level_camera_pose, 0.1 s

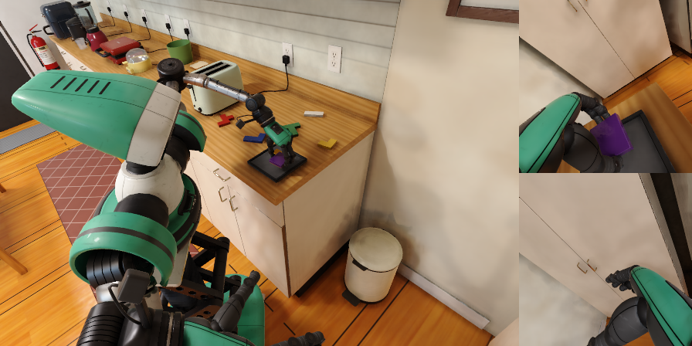R -15 407 176, 66 36 66, 67 12 -73, 96, tips 15 -12 123, 21 106 124, 4 106 125, -13 107 122, -28 104 102. L 1 674 831, 1 100 1, -73 1 68, 54, tips 15 -10 125, 24 -79 125, 6 -80 125, -10 -42 56, -22 -42 51. Base. Camera 737, -8 66 75, 99 11 0
R496602294566536566567512427096t500500500i500500500m500500500r500500500l500500500 L500668458501600501427501568054t500500500i500500500m500500500r500500500l500500500 B500500500

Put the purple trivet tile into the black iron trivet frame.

L497669454501600500433501574040t501484499i500507500m500507499r500500501l501501501
